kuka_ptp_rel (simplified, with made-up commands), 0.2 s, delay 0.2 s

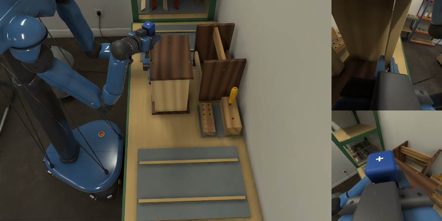R joints -9 25 140 45 -100 -11, 493 5 432, 52 79 -33, 84 -55 1, 46. L joints 0 7 96 73 -92 -77, 484 2 137, 3 -96 -29, -100 -3 -1, 15. Torso joints 715. Base. Camera 526 -1026 1278, 1 59 -80, 100 -2 0

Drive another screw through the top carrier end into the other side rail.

R: PTP_REL {A1 -0.06, A2 -0.13, A3 -0.01, A4 -0.07, A5 0.13, A6 -0.08}
R: GRIP(36.6)
L: PTP_REL {A1 -0.04, A2 -0.02, A3 0.05, A4 -0.02, A5 0.03, A6 0.03}
L: GRIP(0.3)
